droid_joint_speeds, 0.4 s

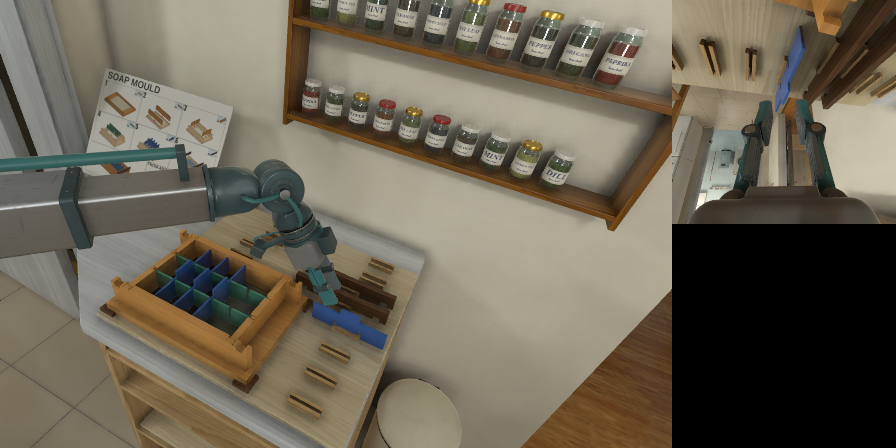R joints 43 92 134 133 -15 -67 33, 607 -604 125, 13 -46 -88, 96 27 0, 26. Torso joints 615. Camera 142 -755 639, 76 26 -60, 42 -90 13

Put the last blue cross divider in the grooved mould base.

[0.00, -0.05, 0.046, 0.046, -0.16, -0.10, 0.46, 0.73, 0.000]
